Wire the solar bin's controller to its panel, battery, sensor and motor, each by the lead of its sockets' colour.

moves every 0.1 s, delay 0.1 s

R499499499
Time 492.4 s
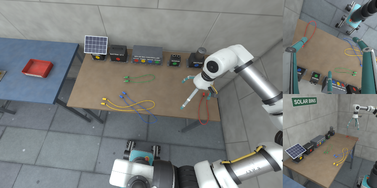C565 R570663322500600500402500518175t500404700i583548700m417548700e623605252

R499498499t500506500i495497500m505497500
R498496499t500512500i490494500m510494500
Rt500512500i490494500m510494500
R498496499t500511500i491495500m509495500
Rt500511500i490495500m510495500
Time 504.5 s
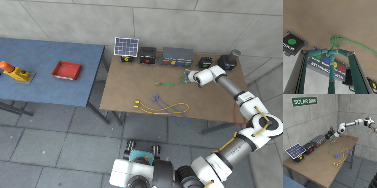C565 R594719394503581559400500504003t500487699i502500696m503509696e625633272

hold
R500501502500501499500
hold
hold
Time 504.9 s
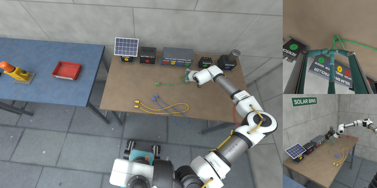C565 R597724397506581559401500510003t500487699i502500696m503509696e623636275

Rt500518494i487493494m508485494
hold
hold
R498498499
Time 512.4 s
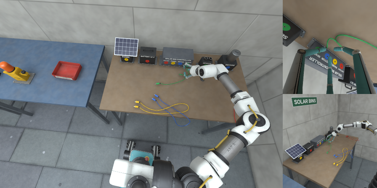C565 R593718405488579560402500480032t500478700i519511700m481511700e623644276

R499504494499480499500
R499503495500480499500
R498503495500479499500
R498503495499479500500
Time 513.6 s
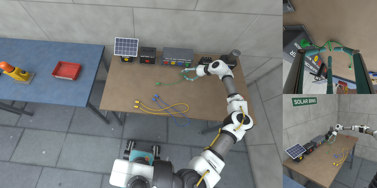C565 R590723400455580538436500424032t500478700i519511700m481511700e619659282

hold
hold
R499498499
R497498498
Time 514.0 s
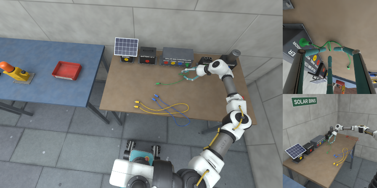C565 R590723400453580537438500422032t500478700i519511700m481511700e618659283

R489497495500497499500
R477496490500493499500
R462494484500488500500
R450492479500485500500
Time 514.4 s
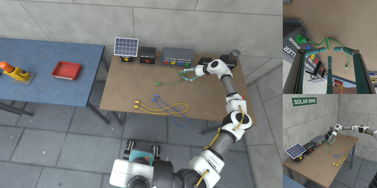C565 R586723398452581535441500419032t500478700i519511700m481511700e618659282

R442491476499482500500
R439491475499481499500
R437492475499481500500
R438493475500481500500
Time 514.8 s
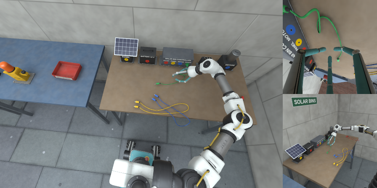C565 R567720390447581524458500409032t500478700i519511700m481511700e618658283

R439496476500482500500e489498512
R441499478500483500500
R451507483500487500500
R463512489500491500500
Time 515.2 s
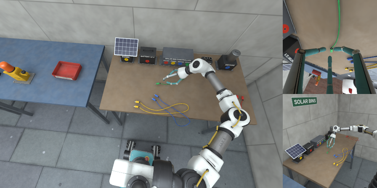C565 R547720382443581513477500403032t500478700i519511700m481511700e615657286

R479511494
hold
R496501498
hold
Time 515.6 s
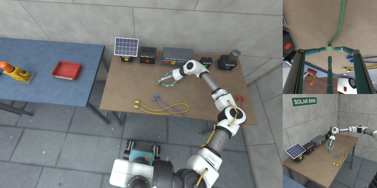C565 R541723380443581510483500401032t500478700i519511700m481511700e613658288

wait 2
R498508500t500498500i502501500m498501500
R496517501500501500500
R496523501m499501500
R496523500
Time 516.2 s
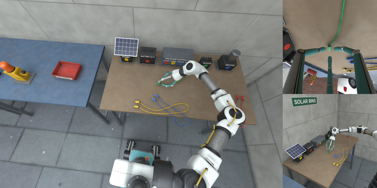C565 R540726380442581510483500402035t500476700i521512700m479512700e613660289

R498519500
R498514499
R499511499500500500500
Rt500503500i503499502m503498500
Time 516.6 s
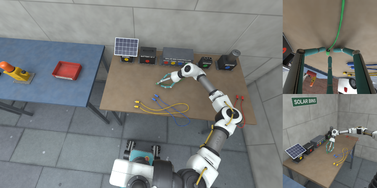C565 R540732381442581511482500402032t500476700i514511697m479512700e612663289

Rt500509500i501496503m508495500
R498505499t500512500i498494503m511494500
Rt500512500i504497504m510494500
Rt500508497i497494499m511494496
